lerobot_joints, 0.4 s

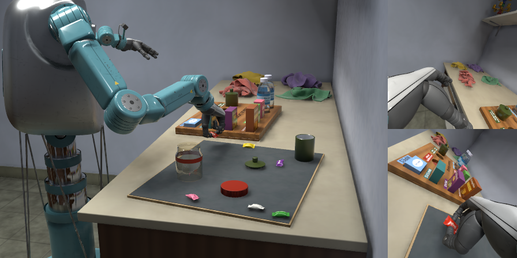R joints 27 40 -33 106 39 -63 10, 491 -215 38, 0 0 -100, 89 45 0, 7, tips 18 31 107, 19 61 108, 6 45 63. L joints -25 45 38 138 33 -58 97, 429 430 247, 71 -41 -57, -50 -86 0, 96, tips 15 12 123, 21 -106 124, 4 -106 125. Torso joints 324. Base. Camera 4 -1550 484, 29 92 -28, 95 -30 -2
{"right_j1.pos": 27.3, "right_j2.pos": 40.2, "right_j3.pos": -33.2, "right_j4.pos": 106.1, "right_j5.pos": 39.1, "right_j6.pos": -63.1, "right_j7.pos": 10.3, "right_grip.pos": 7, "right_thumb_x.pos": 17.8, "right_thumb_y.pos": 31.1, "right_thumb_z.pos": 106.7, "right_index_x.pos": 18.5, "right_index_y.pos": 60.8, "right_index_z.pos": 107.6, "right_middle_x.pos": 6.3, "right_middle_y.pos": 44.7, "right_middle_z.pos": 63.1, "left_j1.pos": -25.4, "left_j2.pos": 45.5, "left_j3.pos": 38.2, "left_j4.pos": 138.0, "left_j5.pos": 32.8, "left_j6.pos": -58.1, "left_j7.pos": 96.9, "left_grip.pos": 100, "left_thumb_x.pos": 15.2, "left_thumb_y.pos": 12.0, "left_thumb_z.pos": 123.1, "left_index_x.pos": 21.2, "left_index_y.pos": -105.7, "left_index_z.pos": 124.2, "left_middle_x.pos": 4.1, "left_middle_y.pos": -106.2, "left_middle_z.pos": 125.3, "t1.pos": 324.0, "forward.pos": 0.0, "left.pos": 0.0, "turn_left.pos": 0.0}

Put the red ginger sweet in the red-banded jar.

{"right_j1.pos": 15.6, "right_j2.pos": 50.5, "right_j3.pos": -23.0, "right_j4.pos": 119.6, "right_j5.pos": 35.4, "right_j6.pos": -66.7, "right_j7.pos": 25.8, "right_grip.pos": 0, "right_thumb_x.pos": 17.8, "right_thumb_y.pos": 32.3, "right_thumb_z.pos": 104.7, "right_index_x.pos": 18.5, "right_index_y.pos": 57.2, "right_index_z.pos": 105.7, "right_middle_x.pos": 6.3, "right_middle_y.pos": 44.8, "right_middle_z.pos": 63.1, "left_j1.pos": -25.4, "left_j2.pos": 45.5, "left_j3.pos": 38.2, "left_j4.pos": 137.9, "left_j5.pos": 32.8, "left_j6.pos": -58.1, "left_j7.pos": 97.0, "left_grip.pos": 100, "left_thumb_x.pos": 15.2, "left_thumb_y.pos": 12.0, "left_thumb_z.pos": 123.1, "left_index_x.pos": 21.2, "left_index_y.pos": -105.7, "left_index_z.pos": 124.2, "left_middle_x.pos": 4.1, "left_middle_y.pos": -106.2, "left_middle_z.pos": 125.3, "t1.pos": 324.0, "forward.pos": 0.0, "left.pos": 0.0, "turn_left.pos": 0.0}
